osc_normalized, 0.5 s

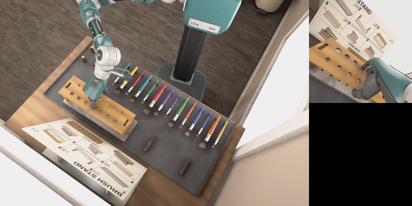R 524 -310 119, 4 -4 -100, 97 -26 4, 40, tips 15 9 125, 15 83 126, 7 45 63, -11 43 56, -22 42 51. Base. Camera 849 -14 1083, -37 -7 -92, -31 95 6

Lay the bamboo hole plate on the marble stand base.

[-0.008, -0.034, -0.011, 0.000, 0.000, 0.000, 0.49, 0.000, 0.000, 0.000, 0.000, 0.000, 0.000, 0.000, 0.000, 0.000, 0.000, 0.000, 0.000, 0.000, 0.000, 0.000, 0.000, 0.000, 0.000]
